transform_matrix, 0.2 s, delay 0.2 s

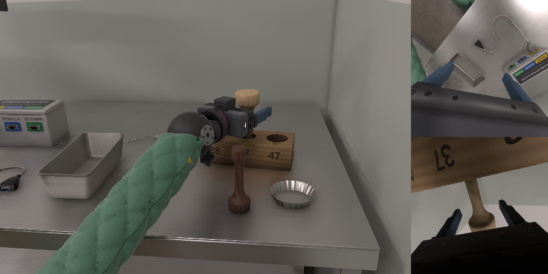R 1062 145 125, 89 45 -3, -45 89 0, 84. L 573 289 280, 0 0 -100, 0 100 0, 110. Camera 621 -559 396, 39 84 -38, 90 -44 -4
right matrix: -0.029 -0.455 0.890 1.062 -0.013 0.891 0.455 0.145 -0.999 0.001 -0.032 0.125; gripper: 0.084
left matrix: -1.000 0.000 -0.002 0.573 0.000 1.000 -0.001 0.289 0.002 -0.001 -1.000 0.280; gripper: 0.110

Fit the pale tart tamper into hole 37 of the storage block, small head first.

right matrix: -0.028 -0.455 0.890 1.018 -0.013 0.890 0.455 0.122 -1.000 0.001 -0.030 0.190
left matrix: -1.000 0.000 -0.001 0.573 0.000 1.000 0.000 0.289 0.001 0.000 -1.000 0.281
